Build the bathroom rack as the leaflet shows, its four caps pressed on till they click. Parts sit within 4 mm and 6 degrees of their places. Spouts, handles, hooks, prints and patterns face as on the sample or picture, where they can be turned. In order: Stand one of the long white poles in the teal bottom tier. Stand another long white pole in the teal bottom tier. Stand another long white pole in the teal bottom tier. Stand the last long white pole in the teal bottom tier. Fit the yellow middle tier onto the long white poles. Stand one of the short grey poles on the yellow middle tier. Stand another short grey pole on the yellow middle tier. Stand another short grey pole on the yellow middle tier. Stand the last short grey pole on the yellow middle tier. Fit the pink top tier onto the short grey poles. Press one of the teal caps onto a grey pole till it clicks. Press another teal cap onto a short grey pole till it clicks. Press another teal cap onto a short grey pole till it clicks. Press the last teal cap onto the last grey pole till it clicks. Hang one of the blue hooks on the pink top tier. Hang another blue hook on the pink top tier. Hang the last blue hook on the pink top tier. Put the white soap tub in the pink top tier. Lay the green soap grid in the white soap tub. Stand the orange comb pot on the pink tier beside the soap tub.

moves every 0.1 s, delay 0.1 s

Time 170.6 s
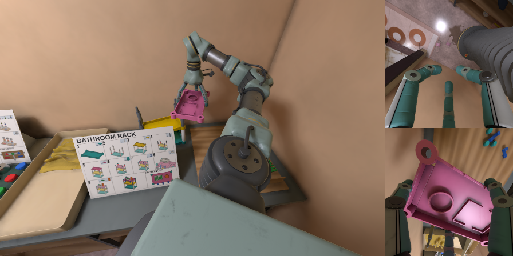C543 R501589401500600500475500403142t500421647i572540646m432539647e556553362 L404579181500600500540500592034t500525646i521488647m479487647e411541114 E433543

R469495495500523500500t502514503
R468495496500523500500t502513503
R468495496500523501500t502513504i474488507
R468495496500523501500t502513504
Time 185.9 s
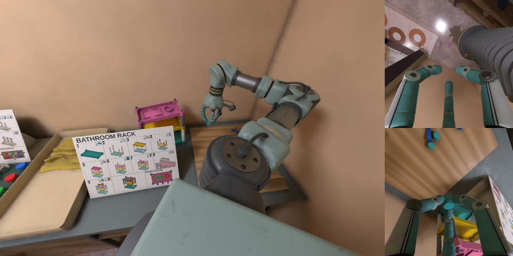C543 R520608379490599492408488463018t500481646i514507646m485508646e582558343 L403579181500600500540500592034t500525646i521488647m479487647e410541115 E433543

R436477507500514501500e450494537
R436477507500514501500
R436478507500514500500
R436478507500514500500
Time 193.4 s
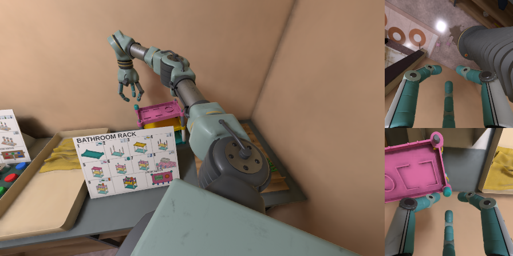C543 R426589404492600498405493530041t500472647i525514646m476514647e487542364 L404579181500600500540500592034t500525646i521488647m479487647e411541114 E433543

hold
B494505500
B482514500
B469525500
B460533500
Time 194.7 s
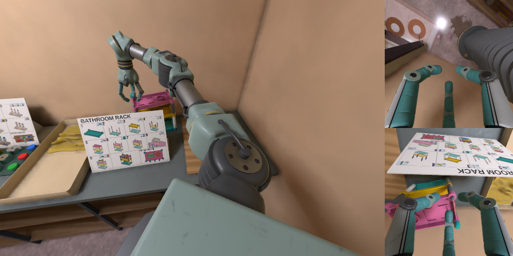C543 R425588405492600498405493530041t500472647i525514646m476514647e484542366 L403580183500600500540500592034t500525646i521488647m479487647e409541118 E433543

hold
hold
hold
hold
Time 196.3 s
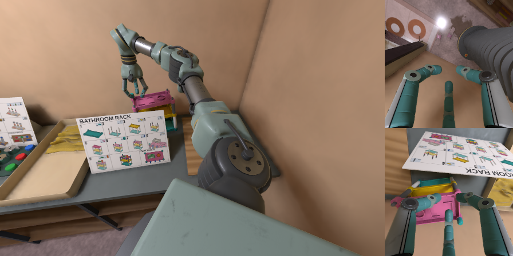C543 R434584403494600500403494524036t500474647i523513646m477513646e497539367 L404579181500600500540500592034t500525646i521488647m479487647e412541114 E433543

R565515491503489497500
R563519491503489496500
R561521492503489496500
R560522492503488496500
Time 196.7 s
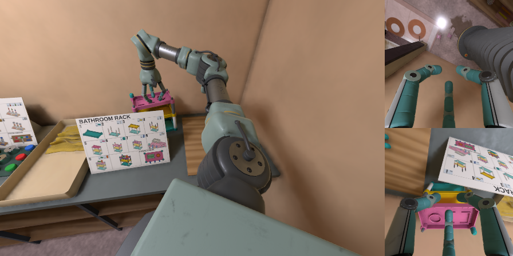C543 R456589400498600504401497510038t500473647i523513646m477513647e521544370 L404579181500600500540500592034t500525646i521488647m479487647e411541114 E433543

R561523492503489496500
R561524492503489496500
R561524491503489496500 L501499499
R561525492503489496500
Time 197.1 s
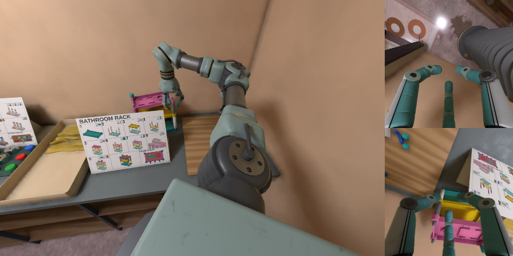C543 R478597398502600508400502496038t500473647i523513646m477513647e542551367 L404579181500600500540500592034t500525646i521488647m479487647e411541114 E433543

R560525492503489496500
R560526492503489496500e549516476
R559527492503489496500e549515473
R558529491503489497500e547516470
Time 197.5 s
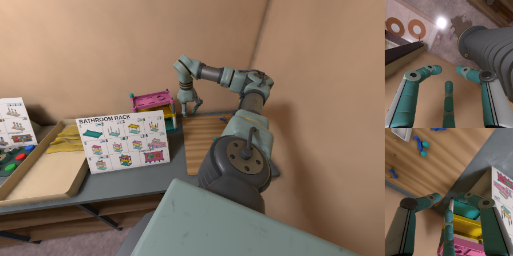C543 R499607395505599512402507482038t500473647i523513646m477513647e560556360 L404579181500600500540500592034t500525646i521488647m479487647e411541114 E433543

R557531492503488497500e543513469
R555534492503488496500e541514467
R554537493504489496500
R550540493504489496500
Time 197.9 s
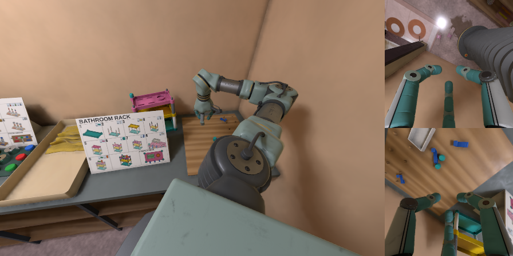C543 R519618393507598517406512469038t500473647i523513646m477513647e577561348 L404579181500600500540500592034t500525646i521488647m479487647e410541115 E433543

R546544493503489497500
R539547494503489497500
R531548495503490497500e514519479
R520544497503492497500
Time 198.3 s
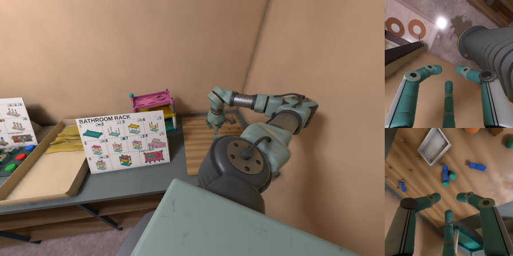C543 R536634391509597522412518457038t500473647i523513646m477513647e587566337 L403579181500600500540500592034t500525646i521488647m479487647e410541115 E433543

R511538498503493498500
R505528499
R502520499e498502502
R501511499e497496505
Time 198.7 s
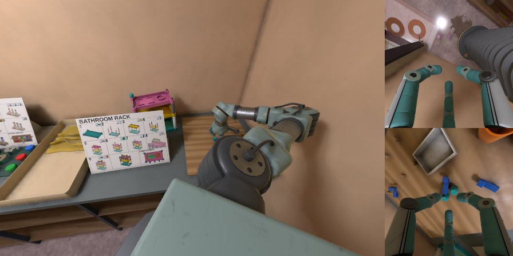C543 R541649390509596526416522449038t500473647i523513646m477513647e589572333 L403579181500600500540500592034t500525646i521488647m479487647e410541115 E433543

R501505499e496495506
R500501499e498498503
R500500499e499498502
Re500498501
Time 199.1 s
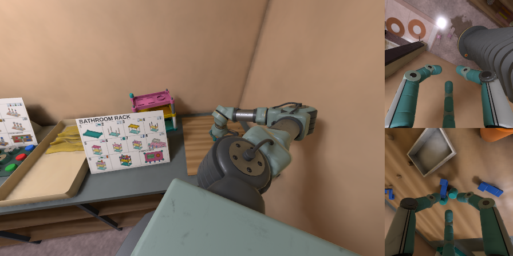C543 R541652390510596526417522449038t500473647i523513646m477513647e588571335 L403579181500600500540500592034t500525646i521488647m479487647e410541115 E433543

hold
hold
hold
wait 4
R500504499
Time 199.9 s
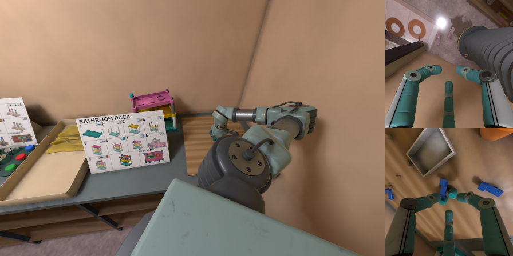C543 R541653390509596526416522449038t500473647i523513646m477513647e588570335 L403579181500600500540500592034t500525646i521488647m479487647e410541115 E433543

R500510500500500499500
R500517500
R500520500
R500519500
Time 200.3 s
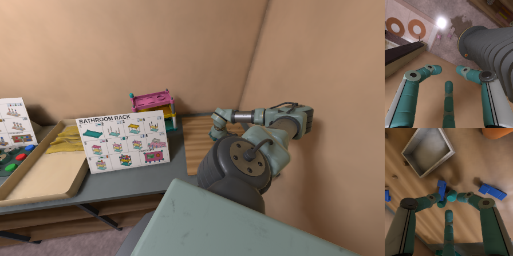C543 R541657390510596526417522450038t500473647i523513646m477513647e587571336 L403579181500600500540500592034t500525646i521488647m479487647e410541115 E433543

R500514500
R501508499
hold
hold
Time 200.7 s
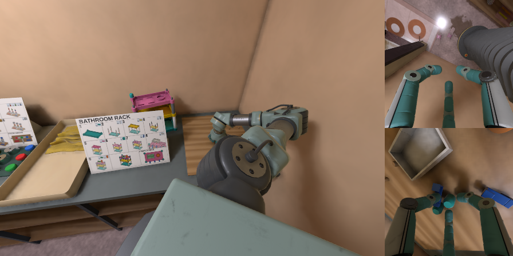C543 R541662391510596526417522449038t500473647i523513646m477513647e585574337 L403579181500600500540500592034t500525646i521488647m479487647e410541115 E433543

hold
hold
Rt500504500i497499500m504498500
Rt500505500i496498500
Rt500505500m504497500
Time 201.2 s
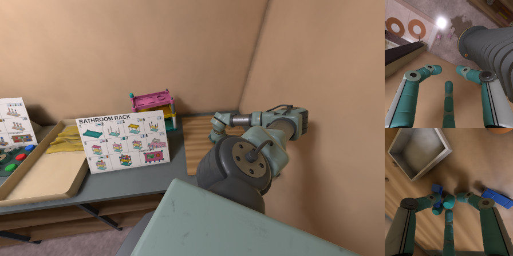C543 R541662390510596526417522449035t500474647i522513646m478513647e585574337 L403579181500600500540500592034t500525646i521488647m479487647e410541115 E433543

Rt500505500i496498500m505497500
Rt500505500i496498500
Rt500505500i496498500m505498500
Rt500505500i496498500m505497500
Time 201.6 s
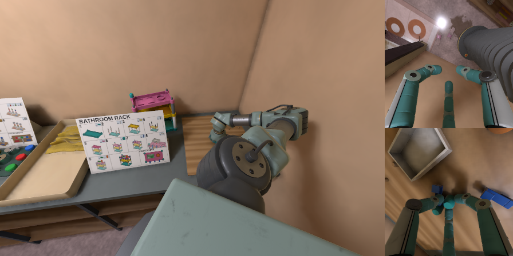C543 R541662390510596526417522449024t500481647i518510646m483510647e585574337 L403579181500600500540500592034t500525646i521488647m479487647e410541115 E433543

Rt500500499i499499500m501500500
Rt500505497i494497497m506496496
Rt500510495i488493494m512492493
R500498500t500514494i484491491m517490490
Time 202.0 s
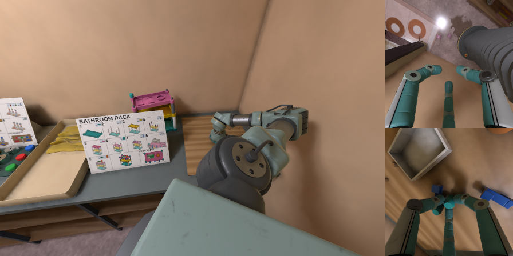C543 R541662390510596526417522449020t500482646i516509646m485509647e585574337 L403579181500600500540500592034t500525646i521488647m479487647e410541115 E433543

R500491500m516491491
R500483500500499500500e502495499
R496470501500496500500t500511495i485491491e504488499
R490460503500492500500m515490491e501484503
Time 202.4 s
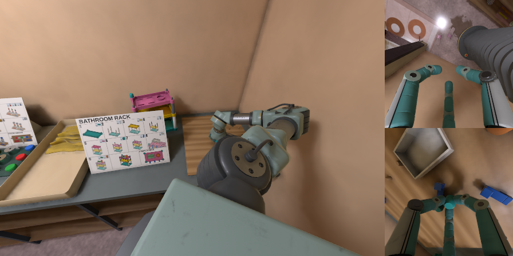C543 R541659391510596526417522449018t500484646i516509646m485509646e586573337 L403579181500600500540500592034t500525646i521488647m479487647e410541115 E433543

R477452509500488500500
R466451514500486500500
R456453518500486500500
R452457520500486500500
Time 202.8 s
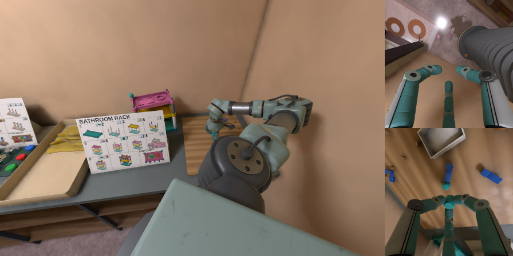C543 R532643395506596527425522438018t500484646i515509646m485509646e585567340 L403579181500600500540500592034t500525646i521488647m479487647e410541115 E433543

R449461521500486500500e469488530
R448464522500485500500e464490531
R446465520500485500500e461492530
R445466518500485500500
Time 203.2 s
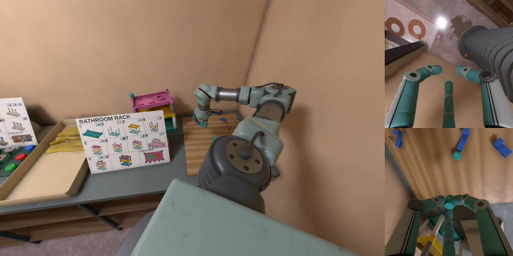C543 R514629403502596527437522425018t500484646i515509646m485509646e575561350 L403579181500600500540500592034t500525646i521488647m479487647e410541115 E433543

R444465516500486500500
R443466514501486500500
R442466510501486500500
R442466508501485501500
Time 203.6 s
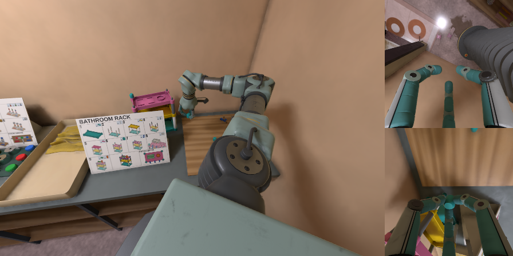C543 R493618409497596527452522415018t500484646i515509646m485509646e560557360 L404580181500600500540500592034t500525646i521488647m479487647e411541114 E433543

R442465505500485501500
R442465504500485500500
R442465501500486500500
R442465499501486500500
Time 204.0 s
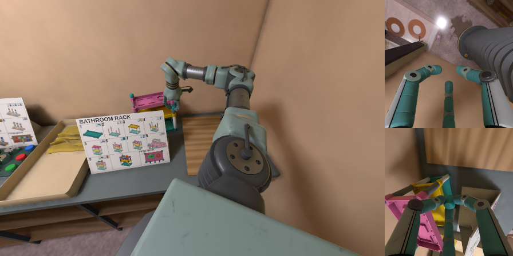C543 R472606411492596526468522408018t500484646i515509646m485509646e544553366 L404580181500600500540500592034t500525646i521488647m479487647e411541114 E433543

R442465497501486501500
R441465496501485500500
R441465495500485500500e444478501
R442466493500485500500
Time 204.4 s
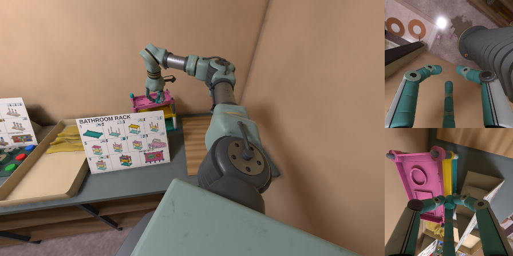C543 R451594411487596524485522404018t500484646i515509646m485509646e526547370 L404580181500600500540500592034t500525646i521488647m479487647e411541114 E433543

R444468492500486501500
R447471491501487501500
R453477491501489500500
R461485493501491500500
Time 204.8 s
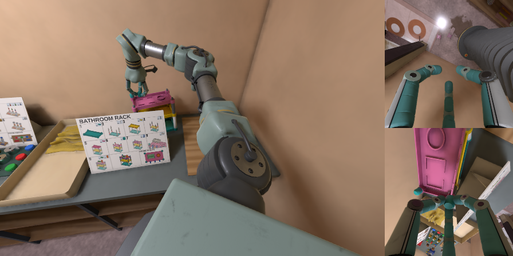C543 R431584409483596522502522403018t500484646i515509646m485509646e508539369 L404579181500600500540500592034t500525646i521488647m479487647e411541114 E433543

R473498495500493500500
R484511497500495501500
R494524498
R499530499
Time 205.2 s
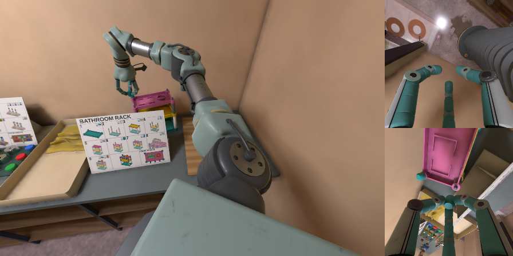C543 R421584407482596520510522403018t500484646i515509646m485509646e497538366 L404579181500600500540500592034t500525646i521488647m479487647e412541114 E433543

R501528499
R502521499
R501513499500500500500
R501507499
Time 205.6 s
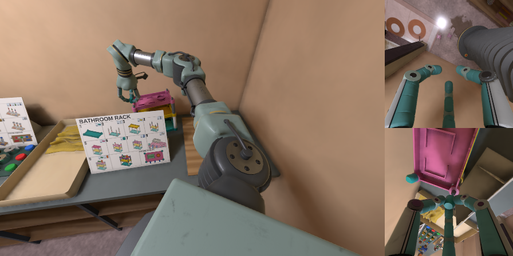C543 R421594407481596520510522403018t500484646i515509646m485509646e497543367 L404579181500600500540500592034t500525646i521488647m479487647e411541114 E433543

Ri485490492m516492492
R501500499
hold
R502499499t500509496i487492493m513492493
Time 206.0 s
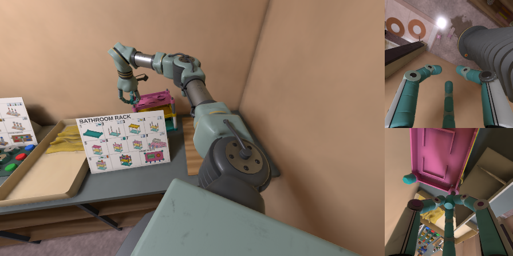C543 R421595407481596520510522403018t500484646i516509646m486509646e497544367 L404579181500600500540500592034t500525646i521488647m479487647e411541114 E433543

Rt500507497i489494494m510493495
hold
hold
R501500499498500498500t500511495i486492492m514492492
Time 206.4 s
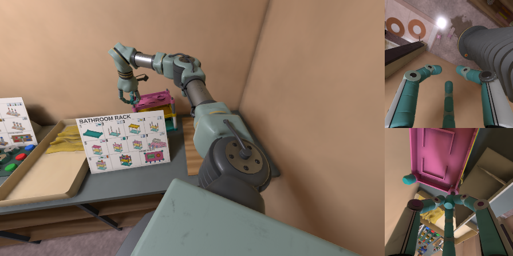C543 R421595407481596520510522403019t500483646i516509646m485509646e497544367 L404579181500600500540500592034t500525646i521488647m479487647e411541114 E433543

R501502500496500497500t500520489i475486483m524486483
R500503501495500495500t500527483i467481473m533481473
R500504501495500495500
R500505500
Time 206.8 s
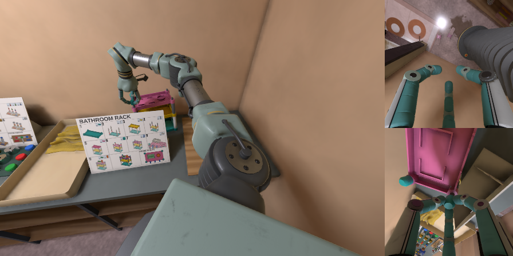C543 R421596408485598516511517402017t500484645i515509645m486508646e494544367 L404579181500600500540500592034t500525646i521488647m479487647e411541114 E433543

R501506499498500499500
R502508499
R502509499
R502510500500500500500
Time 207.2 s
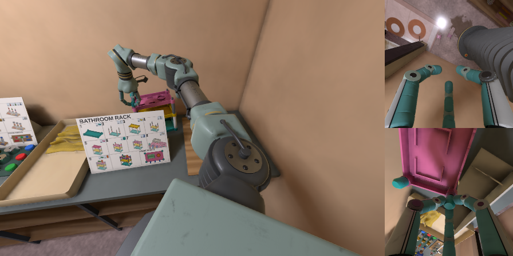C543 R421599408487598513511515402017t500485645i515509645m486509646e491544366 L404579181500600500540500592034t500525646i521488647m479487647e412541114 E433543

R502511501
R502512501
R502514501t500527483i466480471m533479471
R502517502t500530479i463478466m537478466
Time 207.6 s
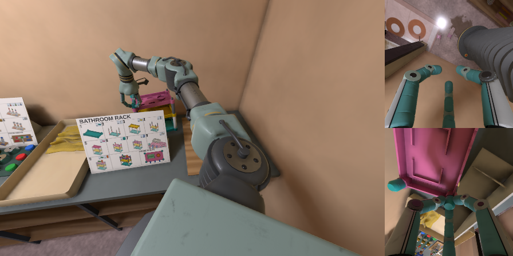C543 R421602408487598513511515402017t500484645i515509645m486508645e490546366 L404579181500600500540500592034t500525646i521488647m479487647e411541115 E433543

R502519503t500534476i461477462m540477461
R502518503t500536473i460478462m541477459
R502518504
hold
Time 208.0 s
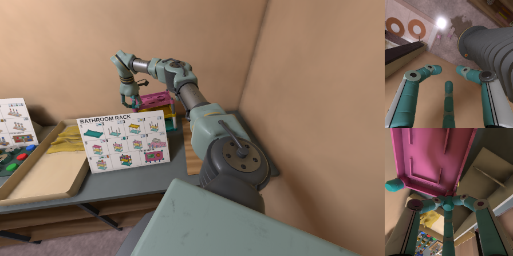C543 R420603409486598514511515402016t500484645i514507643m486507644e489547368 L403580182500600500540500592034t500525646i521488647m479487647e410541116 E433543

hold
hold
R502513502t500529481i468482474m534482472
R502509501t500511495i487493494m514493493
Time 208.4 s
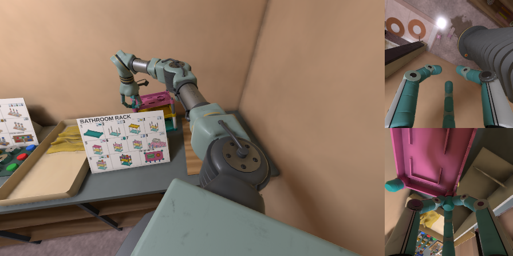C543 R420603410486598513511515402016t500484645i514507643m486507644e489548368 L403580182500600500540500592034t500525646i521488647m479487647e410541117 E433543

R501505501t500499500i500500501m500500501
R501502500t500498500i501501500m499501500
R502501499t500497500i502501500m498501500
R502497498t500497499i503502500m498502499
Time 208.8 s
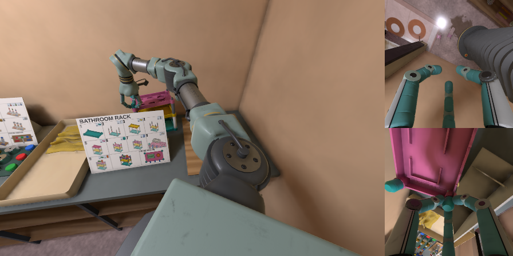C543 R420603408487598513511514402021t500481646i515508643m483508646e490547366 L404579181500600500540500592034t500525646i521488647m479487647e411541115 E433543

R503490498t500490500i510506502m491506500
R503483499t500491501i513508503m490507501
R509474498500497499500i509506502m493505501
R517469498500495498500t500497501i503502502m497503501
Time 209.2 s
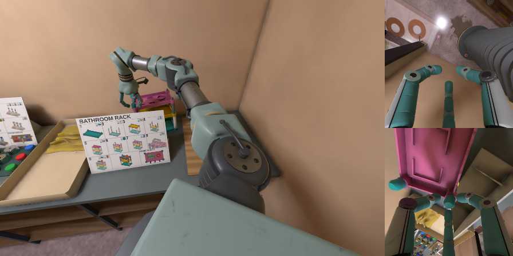C543 R421600408487598513512514402040t500472646i525514645m476513646e491545366 L404579181500600500540500592034t500525646i521488647m479487647e411541114 E433543

R534470497501492498500
R549476496501490497500
R563485496500489497500
R567491496500489496500
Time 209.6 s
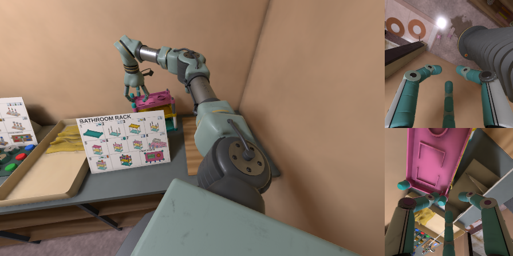C543 R434591407489599513522515404044t500470647i526515647m474515646e501541368 L404579181500600500540500592034t500525646i521488647m479487647e412541114 E433543

R569497496500489496500
R568500495500488496500
R568503495500488496500
R567504495500488496500
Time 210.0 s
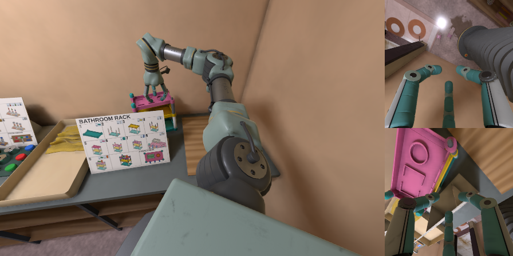C543 R457590405491599511536514408044t500470647i526515647m474515646e523542369 L404579181500600500540500592034t500525646i521488647m479487647e411541114 E433543

R567506495501488496500
R567506495501488496500
R568507495500488496500
R568509495500489496500
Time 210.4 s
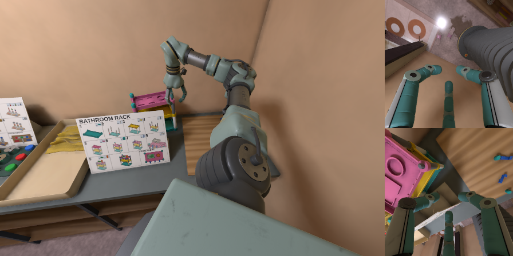C543 R481592404494599512550513414044t500470647i526515647m474515646e544550366 L404579181500600500540500592034t500525646i521488647m479487647e411541114 E433543

R567512495500489496500e543529481
R565517495501488496500e544525478
R563522495500488496500e542518476
R561527495500488496500e544511472
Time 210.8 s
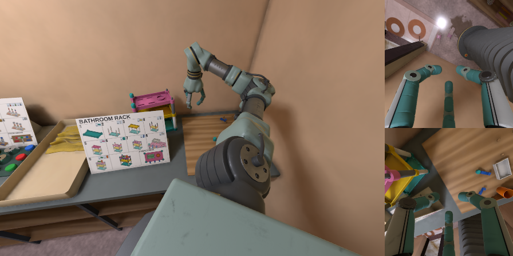C543 R504598402497599511562511422044t500470647i526515647m474515646e560560359 L404579181500600500540500592034t500525646i521488647m479487647e411541114 E433543

R558532495501489496500e539511472
R553538495501488496500e535514472
R547546496501488496500e529519473
R541552496500488497500e523520476
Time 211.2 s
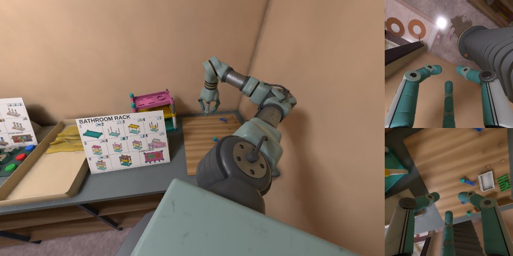C543 R525610401500599511573508432044t500470647i526515647m474515646e575565349 L404579181500600500540500592034t500525646i521488647m479487647e410541115 E433543

R533557497501489497500e516522480
R526559498501489497500e511522483
R518560498501489497500e505522488
R513557498501489497500e502512494
